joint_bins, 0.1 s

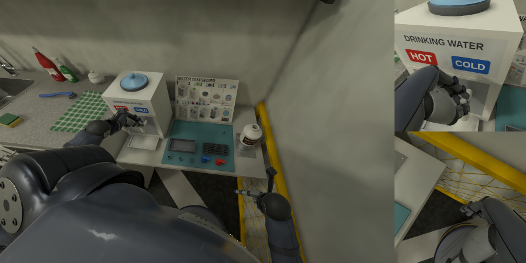R joints -14 14 -27 129 -2 -96 104, 326 -104 121, 6 58 -81, 36 -77 -53, 96, tips 15 -12 123, 21 106 124, 4 106 125, -13 107 122, -28 104 102. L joints -48 38 40 123 36 -44 67, 361 507 227, 46 -29 -84, -57 -82 -4, 5, tips 16 -37 125, 25 -57 126, 6 -57 125, -10 -42 59, -22 -40 53. Torso joints 782. Base. Head 28 54. Camera 114 35 764, 52 28 -81, 47 -88 0

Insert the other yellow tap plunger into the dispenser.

128 128 128 128 128 128 128 255 128 128 128 128 128 128 128 128 128 128 128 128 128 128 128 128 128 128 128 128 128 128 0 128 128 128 128 128 128 128 128 128 128 128 128 128 128 128 128 128 128 128 128 128
